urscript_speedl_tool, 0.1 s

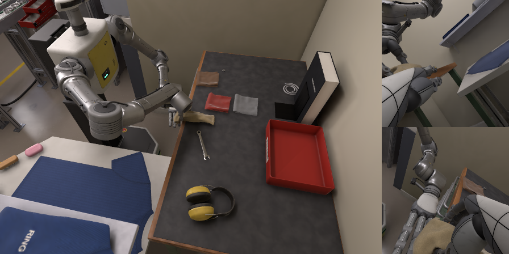R -52 880 783, -7 100 1, 21 0 98, 43, tips 14 22 134, 25 81 136, 7 82 135, -12 82 131. L -110 1007 808, 3 77 -64, -3 64 77, 40, tips 30 -105 101, 29 -155 105, 5 -166 110, -19 -157 105. Base. Camera 1820, -1 78 62, 100 1 0

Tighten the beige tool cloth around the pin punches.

speedl(in_tool([0.000, 0.000, 0.000, 0.00, 0.00, 0.00]), a=5) # right
rq_move(188) # right
set_thumb([-0.008, -0.035, 0.010]) # right
set_index([0.000, 0.016, 0.000]) # right
set_middle([0.001, 0.014, 0.009]) # right
set_ring([0.000, 0.000, 0.000]) # right
speedl(in_tool([0.000, 0.000, 0.000, 0.00, 0.00, 0.00]), a=5) # left
rq_move(157) # left
set_thumb([0.000, 0.000, 0.000]) # left
set_index([0.000, 0.000, 0.000]) # left
set_middle([0.000, 0.000, 0.000]) # left
set_ring([0.000, 0.000, 0.000]) # left
set_base([0.000, 0.000, 0.00])
